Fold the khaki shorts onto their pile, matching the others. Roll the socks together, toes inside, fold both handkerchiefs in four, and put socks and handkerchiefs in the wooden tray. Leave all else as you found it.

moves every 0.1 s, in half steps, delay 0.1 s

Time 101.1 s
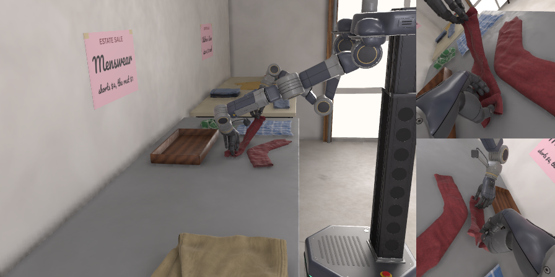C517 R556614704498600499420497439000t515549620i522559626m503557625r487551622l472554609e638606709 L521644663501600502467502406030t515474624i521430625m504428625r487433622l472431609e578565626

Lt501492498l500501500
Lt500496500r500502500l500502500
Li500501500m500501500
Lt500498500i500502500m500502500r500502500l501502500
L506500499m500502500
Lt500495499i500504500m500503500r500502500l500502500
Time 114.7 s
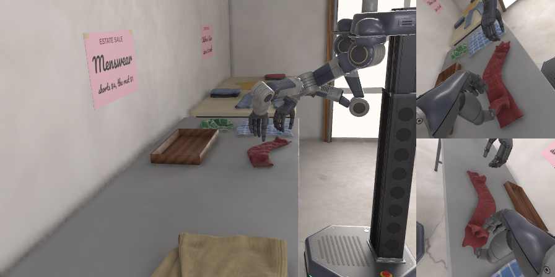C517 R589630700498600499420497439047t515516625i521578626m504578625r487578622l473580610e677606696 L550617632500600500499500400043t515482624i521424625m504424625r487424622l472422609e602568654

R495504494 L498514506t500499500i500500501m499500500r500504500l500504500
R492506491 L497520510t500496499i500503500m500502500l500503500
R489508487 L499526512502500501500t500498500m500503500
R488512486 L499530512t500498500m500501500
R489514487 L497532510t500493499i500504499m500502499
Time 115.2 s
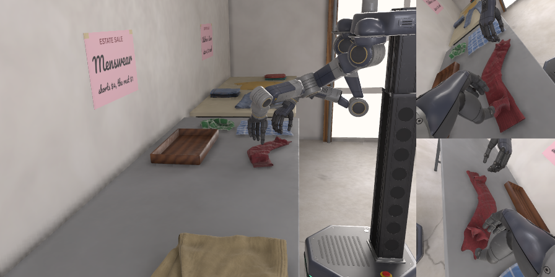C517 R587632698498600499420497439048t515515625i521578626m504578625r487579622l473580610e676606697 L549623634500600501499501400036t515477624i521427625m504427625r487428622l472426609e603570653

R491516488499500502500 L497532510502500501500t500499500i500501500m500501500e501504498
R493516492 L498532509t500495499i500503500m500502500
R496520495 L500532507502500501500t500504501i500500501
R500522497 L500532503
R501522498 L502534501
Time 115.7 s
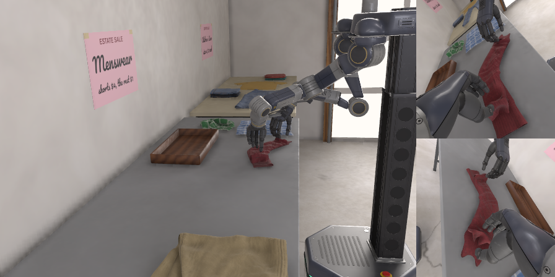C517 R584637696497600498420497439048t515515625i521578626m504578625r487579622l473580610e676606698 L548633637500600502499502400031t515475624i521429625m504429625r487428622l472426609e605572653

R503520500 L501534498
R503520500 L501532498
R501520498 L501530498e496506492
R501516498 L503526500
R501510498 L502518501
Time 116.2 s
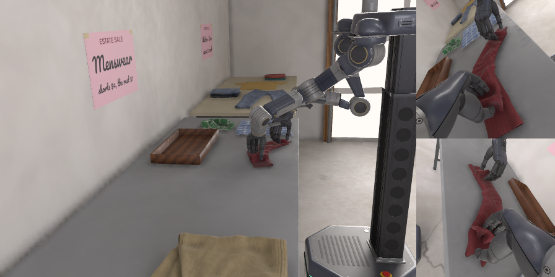C517 R584643696497600498420497440048t515515625i521578626m504578625r487579622l473580610e678606697 L548642637500600502499502400034t515477625i521429626m504429625r487428622l472426609e605576650

R502506501 L501510498
hold
Rm500501500
L500500500501500498500
hold
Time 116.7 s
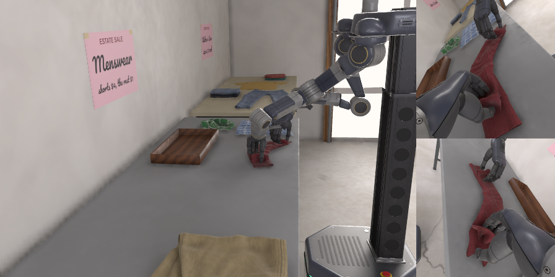C517 R584644696497600498421496439048t515516625i521578626m504578625r487579622l473580610e678606697 L548644637500600502499502400034t515477625i521429626m504429625r487428622l472426609e605576650

hold
R501504498t500501500r501497500l500498500 L502500497t500502500i501498500m500497501r500498500l500498500
R500504497t500505499i500497499m500499500r501494500l500494500 Lt500504500i501496500m500496501r500497500l500497500
Rt500503500i500497500m500497501r500497500l500499500 L501500496t500505499i500495499m500495500
R500504497t500503500i500498500m500500501r500496500l500497500 L501500496t500503500i500495499m500495500r500498500l500498500
R498502496t501507499i500496500m500499500r500497500l500497500 L501500496t500503500i500495499m500495500r500498500l500497500
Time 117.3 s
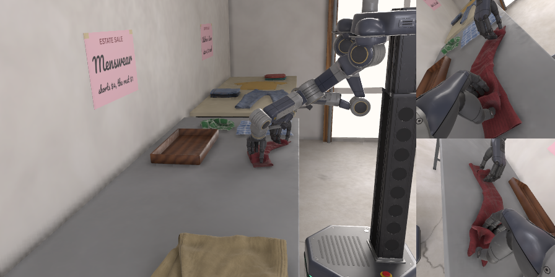C517 R584644695497600498420496440043t515518624i521576625m504577625r488575622l473577610e678606697 L548644637500600503499503400040t515480624i521426625m504426625r487425622l472424609e604577649

Rt500501500i500498500m500498500r500496500 L502500494t500503500i500495500m500494500r500496500l500496500
R498504499t500503500i500498500r500497500l500496500
Rt500507499i500496499m500497500r500497500 L501500496t500504500i500498501m501494500r500496500l500497500
R500502497t501512498i500494499m500497500l500497500 L501500496
Rt501511498i500494499m500496500r500498500 L502500497t500504500i500498500m500495500r500497500l501497500
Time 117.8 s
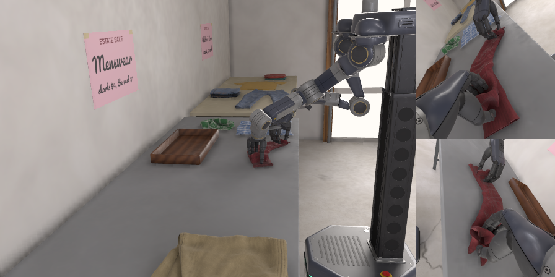C517 R583644695497600498421496439034t515523624i521572625m504573625r488570622l473572610e677606698 L548644635500600503499503400050t515484624i521419625m504419625r487421622l472419609e604577649

R500502497t500507499i500494500m500496500r500497500l500497500 L502500497
Rt500505499i500495500m500497500r500496500l500497500 L502500494t500504500i500497500m500496500r500497500l500497500
R501502498t500504499i500495500m500497500r500496500l500496500
R500502497t500504499i500495499m500497500r500497500l500496500 L501500496t500505500i499497500m500497500r500496500l500498500
Rt500504499m500497500r500497500 L501500496t500505500i499497500m499498501l500498500
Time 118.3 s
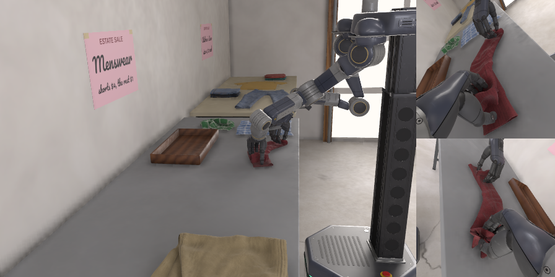C517 R582644694497600498421496439016t516535622i521565625m504567624r488565622l473568610e677606698 L548644634500600503499503400060t515489624i521416625m505413625r487417622l472414609e604577648

R500502500i499496499r500497500l500497500 L501500496t501506500i500496500m499497501r500497500l501499500
R500502500m500498500 L501500496l501499500
R500502497t500502500i500497500 L502500494t501505500i500496500m500497500r500497500l500496499
R500502497t500503500i500497500m500499500r500499500l500499500 Lt500504500i500498500
Rm500499500r500498500l500498500 L501500496t500505500i500498500m500497500r500496500l500496499
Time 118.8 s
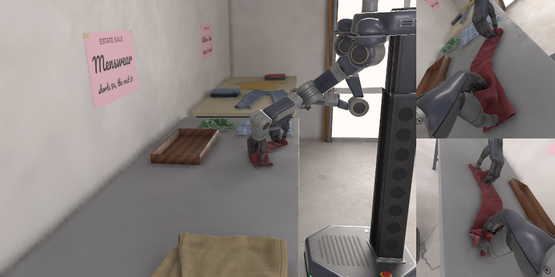C517 R582644694497600498421496439009t516538621i521561624m504563624r488561622l473563610e676606698 L548644633500600503499503400070t515495624i521411625m504410626r487412622l473411609e603577648

R500502497t500504499i500497499m500498500 L501500496t500504500
Rr500498500l500498500 L501500496t500505500i500498500m500496500r500497500l500498499
R498502499t500504499 L501500496
R498502499 L501500496
R500502497i500497500m500499500r500499500 L502500497t500500499m500499500
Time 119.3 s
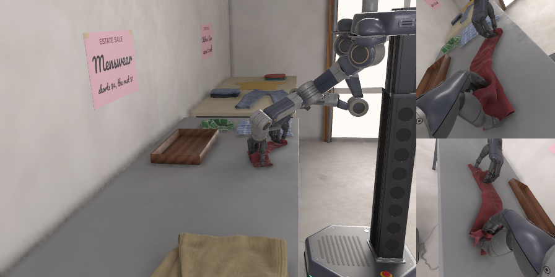C517 R581644693497600498420496439006t516539622i521559624m504561624r488559622l473561610e676607699 L548644632500600503499503400081t515502624i521408625m504406625r487408622l473409609e603578647

R500502497l500499500 Lt500499500
R500502497t500504499 Lt500498500m500501500
Rt500505499m500499501r500499500l500499500 Lt500497500
Ri500497499l500499500 Lm500502500
Rt500506498m500499500r500499500l500499500 Lm500502500
Ri500496499m500498500r500498500l500498500 Lm500503500
Rt500507498
hold
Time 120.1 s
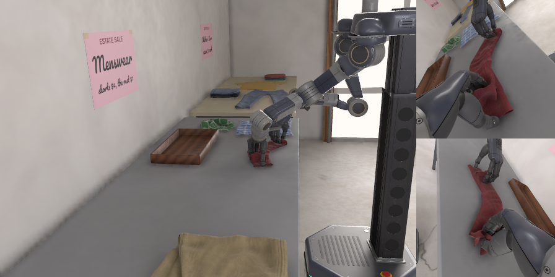C517 R581644693497600498420496439004t516539622i521558624m504559624r488556622l473558610e675607699 L548644632500600503499503400077t515499624i521408625m504407625r487408622l473410609e603578647

Lm500502500
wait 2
Ri499495499l500499500 L500500500
hold
Rr500499500
Rt500508498m500498500
hold
Rr500499500
Rt501509497i500494498m500497499l500499500 L501500498
Rr500499500 L501500496499500502500
L500500493497500500500
L501498488496500499500
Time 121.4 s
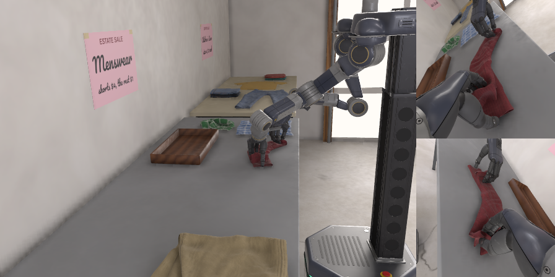C517 R581644693497600498421496439003t516539623i521558625m504558625r488554622l473556610e675607699 L548644632500600502499502400076t515499624i521408625m504408625r487408622l473410609e603578647

L501498486
L500498483497500500500
L501500481m499500500e491498496
L501500481
L501498481
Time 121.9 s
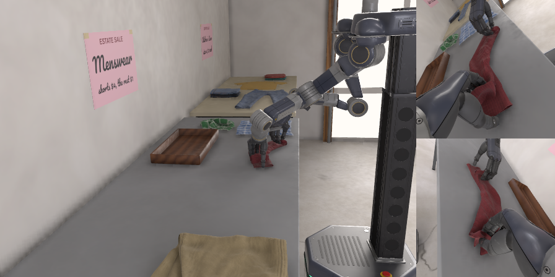C517 R581644693497600498421496439003t516539623i521558625m504558625r488554622l473556610e675607699 L548644627500600500499500400077t515499624i521408625m504407625r487408622l473410609e602578646

L501500481m500501500
L500500480
L500500480
L501500481m501502500
L501500481
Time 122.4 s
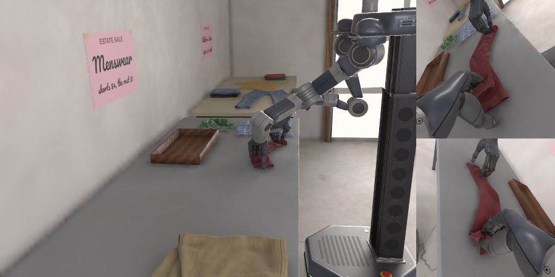C517 R581644693497600498421496439003t516539623i521558625m504557625r488554622l473556610e675607699 L548644622500600500499500400077t515499624i521407625m504407625r487408622l473410609e599579643

L501500481
L503500480
L501502478i501502500
L500502480
L500500480m499503500
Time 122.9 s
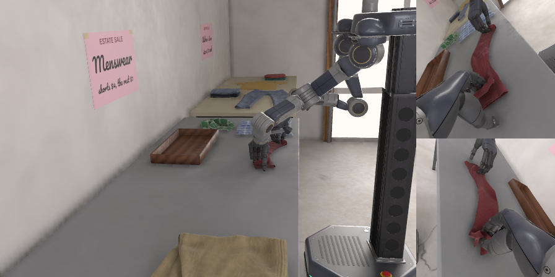C517 R581644693497600498421496439003t516539623i521558625m504557625r488554622l473556610e675607699 L548644617500600500499500400078t515499624i522407625m505406625r487408622l473410609e597580640

L500500480
L503502480i500503501m499504501e490496490
L501502478i499503501
L500502480m500505501
L501502481m500506500
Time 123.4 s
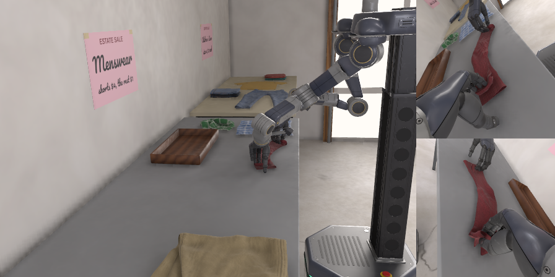C517 R580644692497600498421496439003t516540623i521558625m504558625r488554622l473556610e675606699 L548643612500600501499501400078t515499624i521407626m504405626r487408622l473410609e595579638

L501502486
L500502490m499507499
L500500490
L502496491i500502500m499507500
L500486490i500501500m500502501
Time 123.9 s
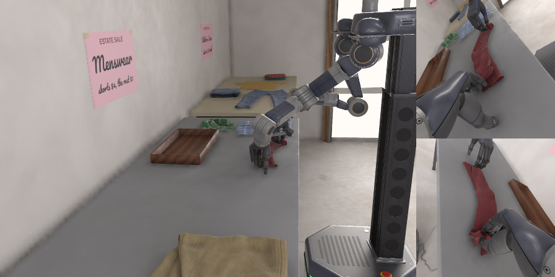C517 R580644692497600498421496439003t516540623i521558625m504557624r488554622l473556610e675606699 L548643609500600500499500400074t515499624i521409626m503411625r487408622l473409609e594580636

L501476486i500499499m501497500
L501468478m501496500
L502462474502498501500i500498500m500496500
L504462471504496501500m500498500
L505462469506494499500e476484485
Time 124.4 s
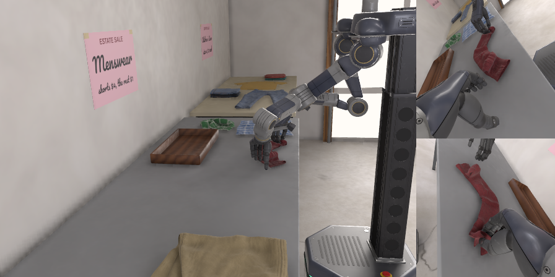C517 R580644692497600498421496439003t516540623i521558625m504557624r488554622l473556610e675606699 L548635603499600501500501400076t515499624i521408625m504408625r487408622l473409609e591579634

L507462468506494499500e464466488
L507462468507494500500e452444492
L511462468507494500500e448432489
L512464467506492499500e453430483
L514464468506492499500e458434476
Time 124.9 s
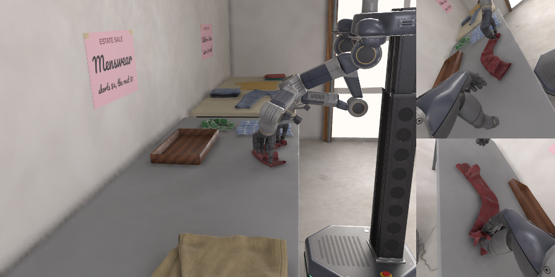C517 R580644692497600498421496439003t516540623i521558625m504557624r488554622l473556610e675607699 L550625595499600507506508400076t515499624i521407626m504408625r487408622l473409609e581567630

L514466468507494500500e463438473
L515468469506496502500e468444469
L514472471504496501500e475452469
L511478478503496500500e483466475
L508486486501496498500e490480483
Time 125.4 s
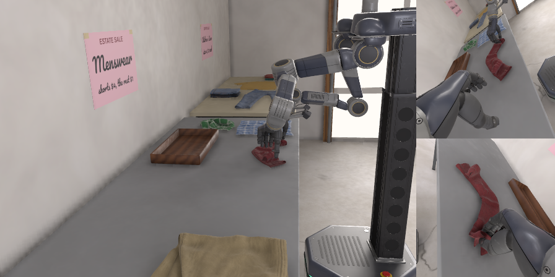C517 R580644692497600498421496439003t516540623i521558625m504557624r488554622l473556610e675607699 L553617586498599513512513402076t515499624i521407626m504408625r487408622l473409609e571551623

L505492494501498498500e494488491
hold
L502498501
hold
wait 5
R500500503501498498500
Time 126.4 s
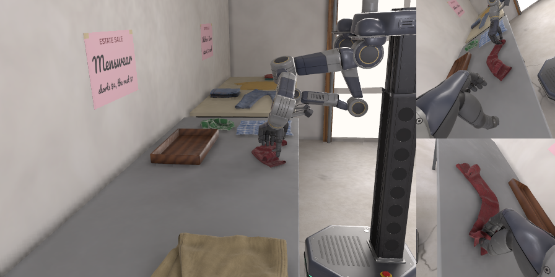C517 R580644692497600498421496439003t516540623i521558625m504557624r488554622l473556610e675607699 L554615585498599514513514402076t515499624i521407626m504408625r487408622l473409609e570548620

R499498504
R497492508501494498500
R493486512502492497500
R489488514502488497500
R485492517502486497500
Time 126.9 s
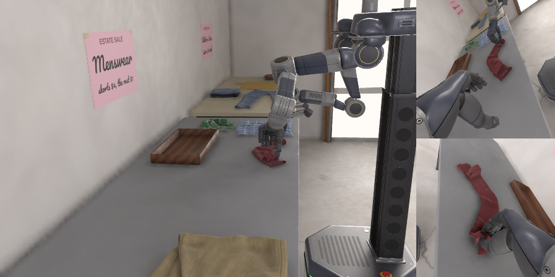C517 R579642694499600499423498436003t516540623i521558625m504557624r488554622l473556610e672608700 L554615585498599514513514402076t515499624i521407626m504408625r487408622l473409609e570548620

R483496517501484498500
R483498517500484500500
R483498517500484500500
R483498517500484500500
R481498516500484500500
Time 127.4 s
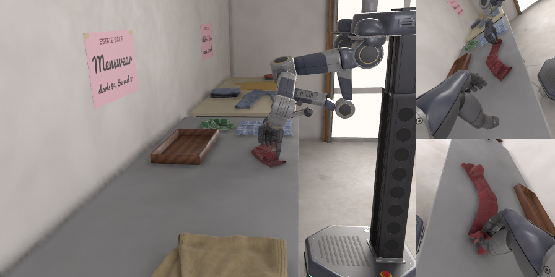C517 R574641699500600500434500425003t516540623i521558625m504557624r488554622l473556610e661609702 L554615585498599514513514402076t515499624i521407626m504408625r487408622l473409609e570548620

R478498516500484500500
R478498516500484500500
R480498517500484500500
R482498514499486502500
R483498513499488502500
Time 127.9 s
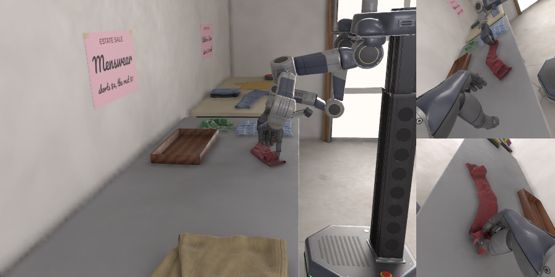C517 R568641703501600500446500416003t517540623i521558625m504557624r488554622l473556610e649608705 L554615585498599514513514402076t515499624i521407626m504408625r487408622l473409609e570548620

R488498509500492500500
R494500505502496501500
hold
hold
hold
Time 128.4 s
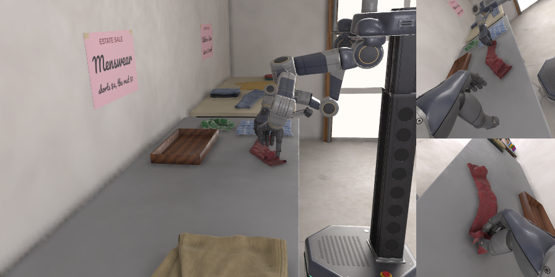C517 R565641705500600500452500412003t517540623i521558625m504557624r488554622l473556610e645607707 L554615585498599514513514402076t515499624i521407626m504408625r487408622l473409609e570548620

R501498498501498498500 L503498500500498500500
R500496497504498498500 L504498498500496500500e497486498
R500492497508496496500 L504496495500492500500e493474492
R500488497512496494500 L506494492500488500500e495478494
R498486493515494493500 L508492489500486500500e494478491
R499488492518492493500 L509492487498484499500e494476491
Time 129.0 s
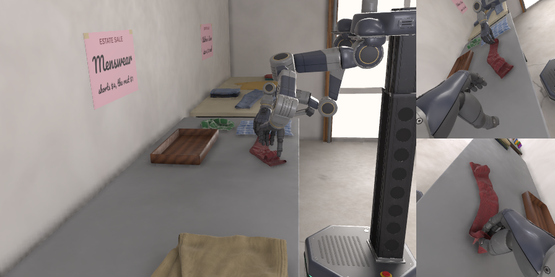C517 R565640705503600506454507411003t517540623i521558625m504557624r488554622l473556610e643607708 L554615584498599514519514403076t515499624i521407626m504408625r487408622l473409609e569544619

R498488493519492491500 L508494489498484499500e496478492
R496488492519492491500 L508492489500484500500e496478489
R497490490519494491500 L508492489500484500500e496478489
R500492490519494491500 L507492488498484499500e496472489
R497492490518494493500l500499500 L507492488498484499500e496474485
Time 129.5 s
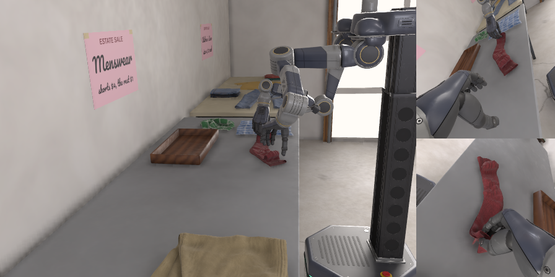C517 R564637703511596526463528411003t517540623i521558625m504557624r488554622l473556610e635605708 L556613580496599512535513407076t515499624i521407626m504408625r487408622l473409609e567536615

R498492489518496493500r500499500 L508492489499482502500e496480492
R498492489520496493500 L508492489499482502500e499484494
R498496489520496493500 L508494489498484499500e499490494
R497494488519496494500 L508492489498484499500e500492497
R497494488519498494500 L508492489498484499500e500492497
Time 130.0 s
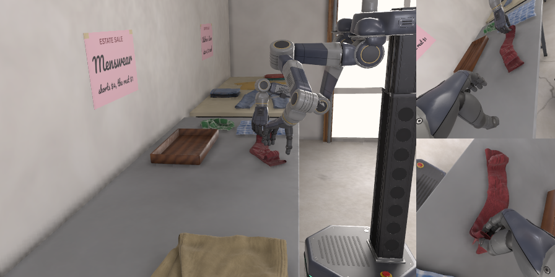C517 R563635701516588544469547417003t517539623i521558625m504557624r488553622l473555610e630602707 L558611577495599510550512414076t515499624i521407626m504408625r487408622l473409609e567532613

R498498486520498493500 L508492489500484500500
R499498487520496493500 L508492489500484500500
R498498486519496494500 L508492489498484499500
R498502486519498494500 L508492489498484499500
R497502488520500493500t500509497 L508492489500484500500
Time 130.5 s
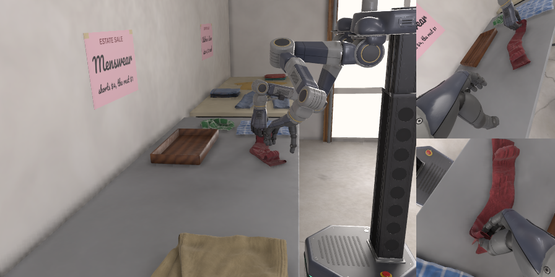C517 R562634697520577560475564427003t517539623i521557624m504556624r488553622l473555610e624600705 L559609573494599509563511423076t515499624i521407626m504408625r487408622l473409609e567530612

R498502486520500493500 L508492489500482500500
R496504485519500494500 L507494488498482499500
R496506485519500494500 L508494489497484500500e501486496
R496504485519500494500 L508492489499484502500
R496504485519500494500 L508492489500484500500
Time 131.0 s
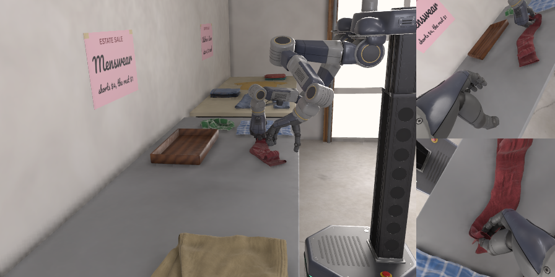C517 R561635694524564573479577440002t516540623i521557624m504556624r488553622l473555610e619597703 L561608570493600507574510433076t515499624i521407626m504408625r487408622l473409609e566528611

R498508486519500494500 L508490489498484499500
R498512486519500494500 L508492489498484499500
R498514486518500493500 L506494492500486500500
R498514489514500495500 L508494493500488500500
R499510494510500497500 L506494495498492499500
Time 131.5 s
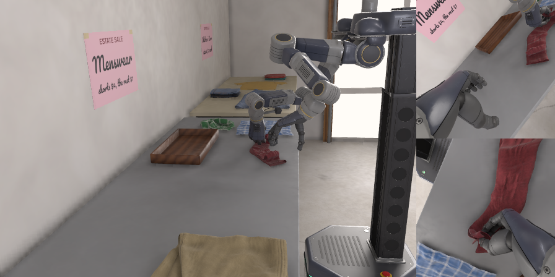C517 R559637690528547584485588455002t516540623i521557624m504556624r488553622l473555610e612592697 L562606567492600505583509445076t515499624i521407626m504408625r487408622l473409609e566526610

R500504497506500499500 L504496498498494499500
R501502498503500500500
L502498501
hold
hold
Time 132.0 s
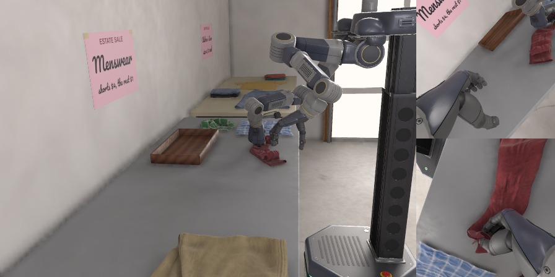C517 R559638689529542586486591461002t516540623i521557624m504556624r488553622l473555610e610590694 L563605566493600504586508449076t515499624i521407626m504408625r487408622l473409609e567525610

hold
hold
hold
R502500504
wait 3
R502498497490500503500
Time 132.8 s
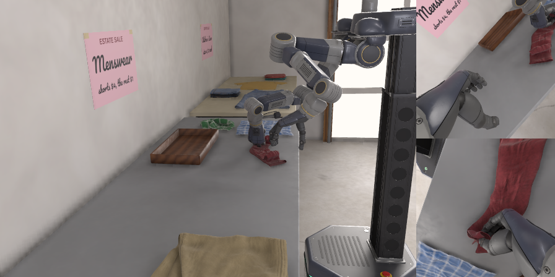C517 R559639689529542586486591460002t516540623i521557624m504556624r488553622l473555610e610590695 L563605565493600504586508449076t515499624i521407626m504408625r487408622l473409609e567525610

R500498493480500507500t500506498i500496499m500499500r500501500l500502500
R499498494477500508500t499499499i501500500m500502500r500505500l500505500 L503498502
R500496497477500508500t499493501i500504501m500505501r500509500l500505499
R501494496477500508500t499491501i500506501m500506501r500509500l500506499
R501494496477500508500t499491501i500506500m500505500r500506500l500507500
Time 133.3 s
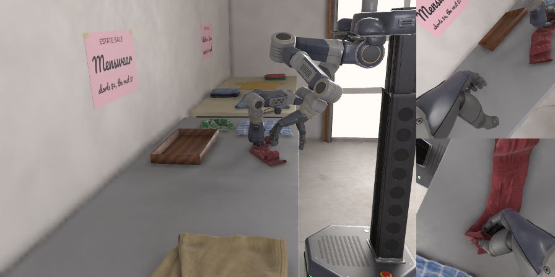C517 R558639687526557578482582446007t516537623i521559625m504559625r488558622l473559609e614594698 L563605565493600504586508449076t515499624i521407626m504408625r487408622l473409609e567525610

R501496496477500508500i500504500m500504500r500504500l500507500
R500496497477500508500t500497500i500503500m500503500r500504500l500506500
R500498497477500508500t500498500i500502500m500503500
R501498496477500508500t500497500i500503500m500504500r500504500l500504500
R501496496477500508500i500503500
